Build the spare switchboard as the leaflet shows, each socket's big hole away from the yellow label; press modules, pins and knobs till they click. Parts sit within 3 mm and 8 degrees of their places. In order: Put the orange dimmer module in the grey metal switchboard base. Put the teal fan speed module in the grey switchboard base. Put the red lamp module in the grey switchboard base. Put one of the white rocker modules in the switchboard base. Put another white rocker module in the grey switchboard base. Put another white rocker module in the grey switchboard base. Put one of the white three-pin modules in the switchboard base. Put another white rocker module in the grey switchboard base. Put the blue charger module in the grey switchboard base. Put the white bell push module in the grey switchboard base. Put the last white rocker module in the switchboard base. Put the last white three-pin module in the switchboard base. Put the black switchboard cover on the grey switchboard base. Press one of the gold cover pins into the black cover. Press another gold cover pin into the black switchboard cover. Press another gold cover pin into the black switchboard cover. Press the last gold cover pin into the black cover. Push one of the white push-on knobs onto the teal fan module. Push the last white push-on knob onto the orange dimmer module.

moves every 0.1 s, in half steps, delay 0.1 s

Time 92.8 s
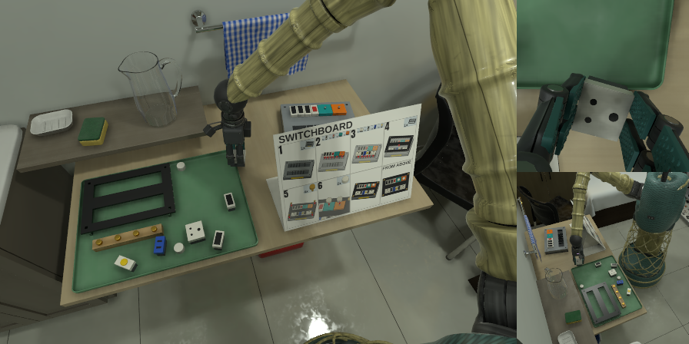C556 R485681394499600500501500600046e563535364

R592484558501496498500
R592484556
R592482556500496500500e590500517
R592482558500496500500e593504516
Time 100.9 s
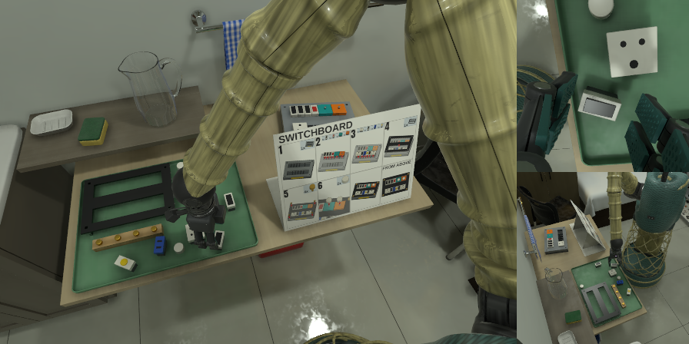C556 R468680325500600500511500599061e531520323

R500504500
R500510500
R500522500
R500530500
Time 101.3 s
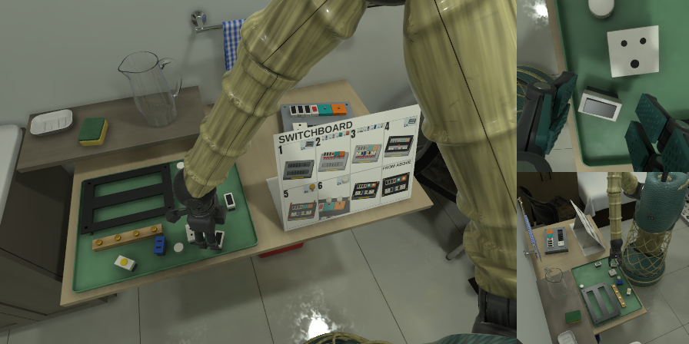C556 R469681325500600500511500599060e531520323

R500532500
R500528500
R500520500
R500510500
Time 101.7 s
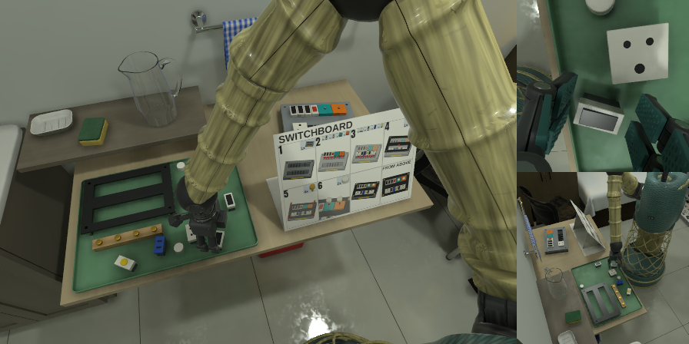C556 R468688325500600500511500599061e526524324

hold
hold
R501500498500502500474
hold
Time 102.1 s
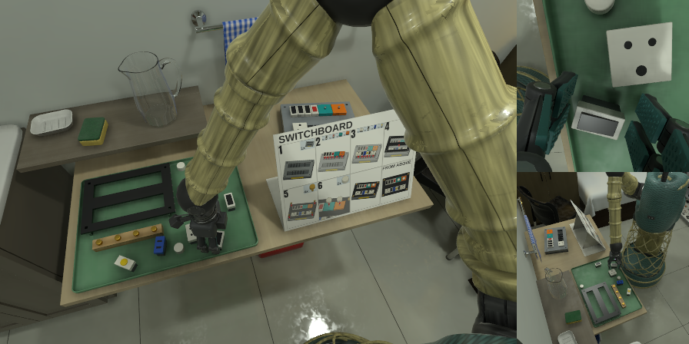C556 R468689325500600500511500599061e525525324

hold
hold
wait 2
R500494500
R500486500
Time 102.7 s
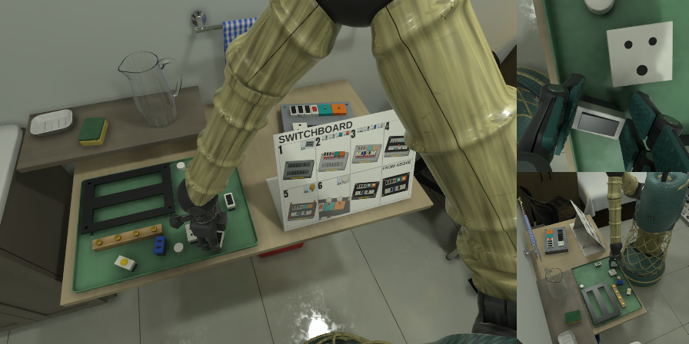C556 R468689325500600500511500599046e525525323

R501468503500504500500
R503450508500510500500
R508438524500522500500
R514440543500534500500
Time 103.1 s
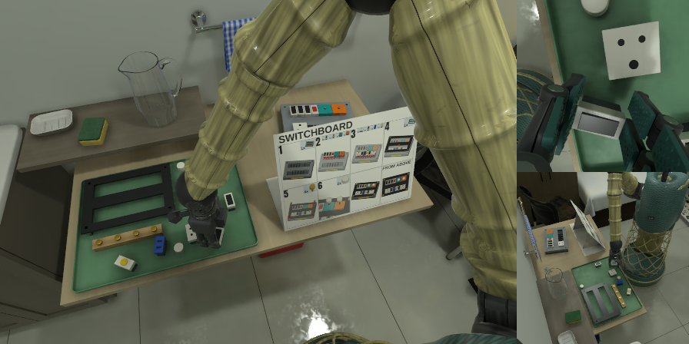C556 R469683326500600500515500599046e529521323

R518458565500548500500
R522480583501558498500e528492516
R526498594501562498500e518504523
R529504600500562500500e509508522
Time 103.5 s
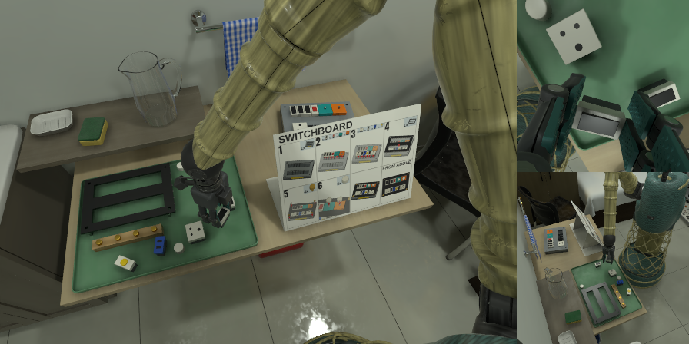C556 R473674339500600500547500588046e538516325

R531506601500562500500e505510521
R530508599503562499500e501512521
R533508598503562499500e501514521
R537506600501564498500
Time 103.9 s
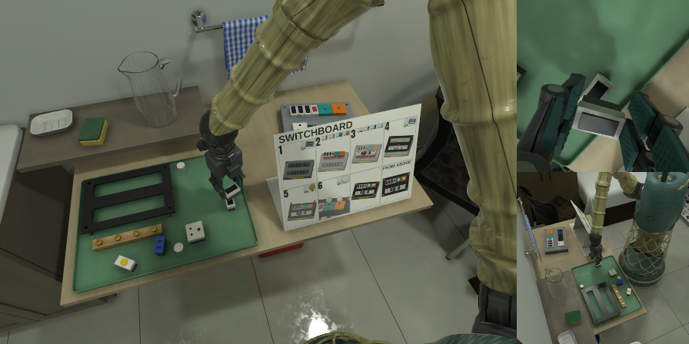C556 R479675361500600499582501557046e541518331

R540506597501562498500
R544504594503562499500
R548502590503562499500
R553500585501562498500
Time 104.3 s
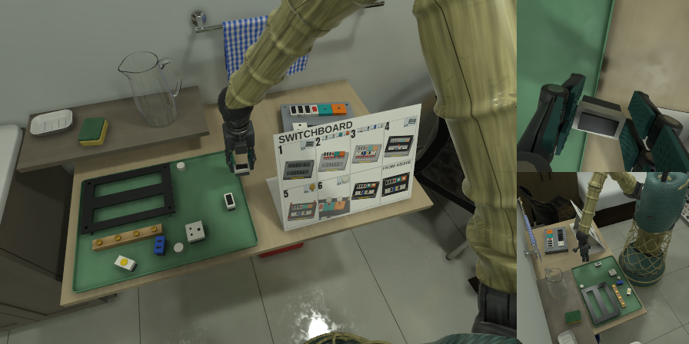C556 R488676383500600500599500512046e541521336

R563498579500562500500
R573496573502562501500
R580490563503562499500e520496513
R584488555501562498500
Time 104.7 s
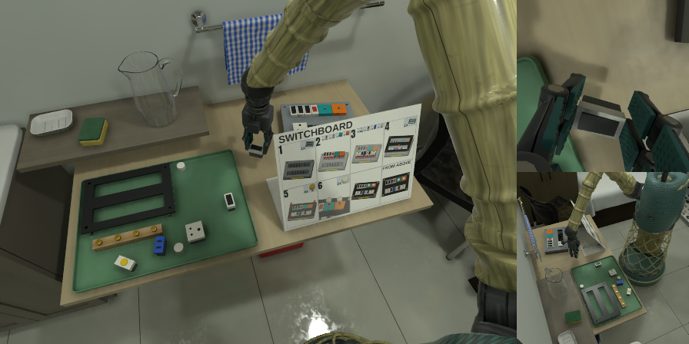C556 R502676401499600499594501465046e544523341

R589488550501562498500
R592488549501562498500
R593488547501562498500
R593488546501562498500
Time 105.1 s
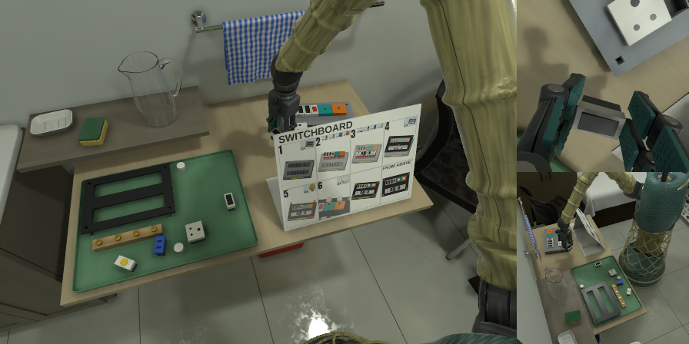C556 R521673413499600500567500426046e549522343

R593490543501562498500
R589494541498558499500
R578506536498550499500
R563520530501538498500
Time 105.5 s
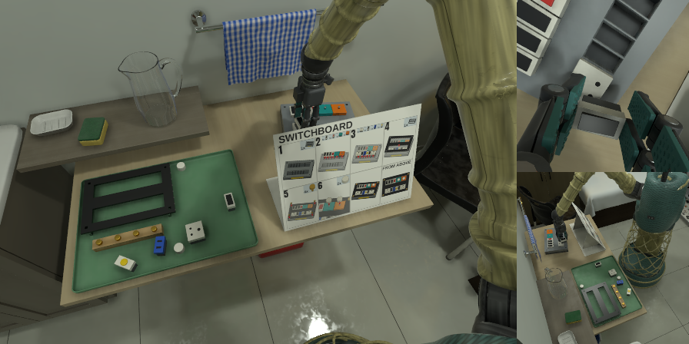C556 R541671423499600500527500404046e553522346

R540528518501524498500
R522528509501512498500
R508520502
R501510498
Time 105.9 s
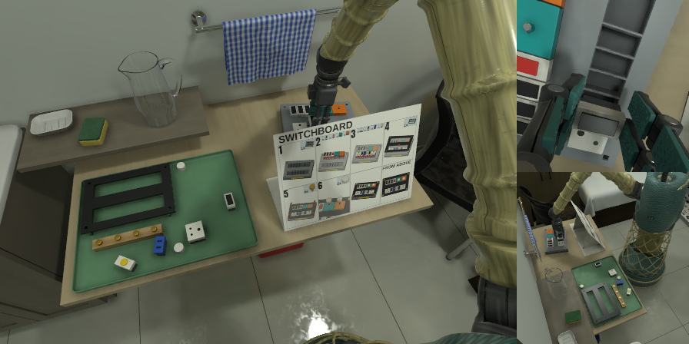C556 R551677428500600499507499400046e553526351

R499502497
hold
hold
hold
R496500498
